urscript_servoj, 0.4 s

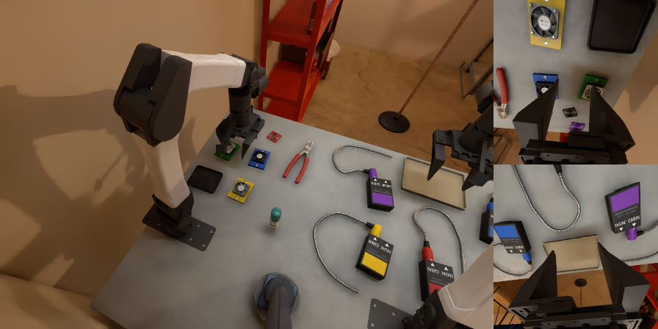R joints 1 27 72 84 91 1, 398 -295 119, -4 -2 -100, -1 100 -2, 75. L joints 10 7 110 63 90 7, 306 249 63, -1 0 -100, 6 100 0, 58. Camera -94 30 635, 53 24 -81, 41 -91 0
servoj([0.0217, 0.4772, 1.2493, 1.4584, 1.5899, 0.0167]) # right
rq_move(0) # right
servoj([0.1792, 0.1251, 1.9269, 1.1025, 1.5662, 0.1176]) # left
rq_move(59) # left

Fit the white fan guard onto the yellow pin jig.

servoj([0.0319, 0.2544, 1.8099, 1.0689, 1.5727, -0.0612]) # left
